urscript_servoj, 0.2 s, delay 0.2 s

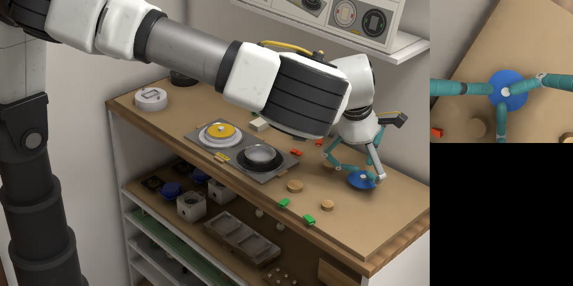R joints 63 68 -92 104 57 -53 -138, 583 -417 890, 32 -1 -95, -94 -10 -32, 23, tips 0 -19 168, 15 9 168, -15 9 168. Torso joints 496. Base. Camera -375 -1000 1688, 56 63 -55, 74 -67 -2
servoj([1.0952, 1.1880, -1.6077, 1.8120, 0.9912, -0.9224, -2.4057])
rq_move(221)
set_thumb([0.000, -0.019, 0.168])
set_index([0.015, 0.009, 0.168])
set_middle([-0.015, 0.009, 0.168])
set_torso([0.496])
set_base([0.000, 0.000, 0.0000])

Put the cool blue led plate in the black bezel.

servoj([1.0678, 1.1720, -1.6154, 1.7883, 0.9650, -0.8934, -2.3911])
set_thumb([0.000, -0.018, 0.168])
set_index([0.016, 0.009, 0.168])
set_middle([-0.015, 0.009, 0.167])
set_base([0.000, 0.000, 0.0002])
